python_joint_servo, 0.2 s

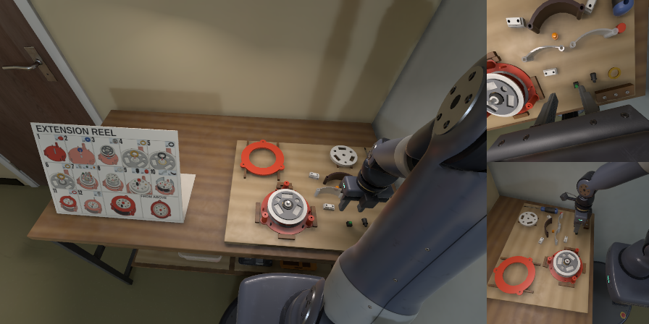R joints 24 23 114 1 43 -25, 357 -127 905, 0 1 -100, 1 -100 -1, 43. Torso joints 491. Base. Camera 16 159 1511, 62 5 -78, 7 -100 0
arm.servo_j([0.410, 0.400, 1.986, 0.012, 0.754, -0.432])
arm.gripper.move(0.043)
torso.move(0.491)
base.move(0.000, 0.000, 0.000)

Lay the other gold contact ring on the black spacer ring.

arm.servo_j([0.565, 0.451, 1.916, -0.001, 0.772, -0.578])
